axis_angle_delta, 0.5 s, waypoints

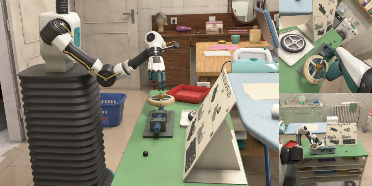R 559 -271 146, 0 0 -100, 20 -98 0, 40, tips 15 19 124, 23 74 125, 6 74 125, -10 41 66, -21 39 60. Base. Camera 727 -1840 588, -16 94 -29, 99 15 -4

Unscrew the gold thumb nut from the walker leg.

position: 0.0 0.0 -3.5; rotation: 0.04 0.06 -1.00 4.1; gripper: 4.0; thumb: 0.0 0.0 0.0; ring: 0.0 0.0 0.0; little: 0.0 0.0 0.0
base: 0.0 0.0 0.0
